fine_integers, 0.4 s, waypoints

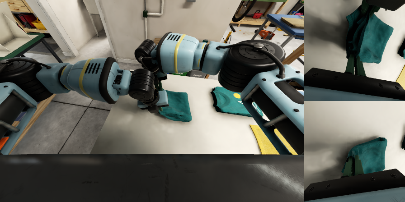R 553 -43 894, -6 -31 -95, -3 -95 31, 6. L 426 -34 895, 17 -31 -94, -3 -95 31, 5. Base. Head 0 55. Camera 184 0 1304, 57 0 -82, 0 -100 0
55266,-4278,89352,28207,-605,-800,578,42640,-3438,89542,28185,-36,2504,466,0,0,0,4,9585

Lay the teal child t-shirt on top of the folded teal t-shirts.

55438,-5853,103011,30829,-591,-848,707,42523,-5037,103279,30795,-322,2709,0,2,-9,0,5,9580
